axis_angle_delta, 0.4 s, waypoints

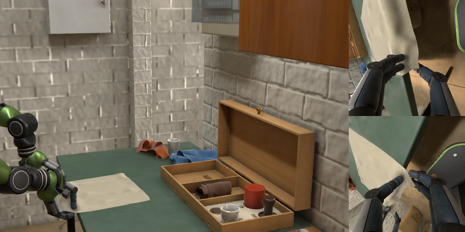R 269 -107 8, 46 29 -84, -71 -44 -54, 10, tips 0 -16 145, 12 12 147, -12 12 147. L 263 111 5, 64 -29 -71, -64 30 -70, 8, tips 0 13 145, 12 -12 146, -12 -12 147. Base. Camera 109 -1396 586, 35 91 -23, 93 -36 0

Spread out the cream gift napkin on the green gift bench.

right position: -0.1 -0.1 0.1; rotation: -0.55 -0.44 -0.71 0.1; gripper: 0.0; thumb: 0.0 0.6 0.0; index: 0.0 -0.8 0.0; middle: 0.0 -0.8 0.0
left position: -0.3 0.1 0.0; gripper: 0.0; thumb: 0.0 -0.8 0.0; index: 0.0 0.8 0.0; middle: 0.0 0.9 0.0
base: 0.0 0.0 0.0
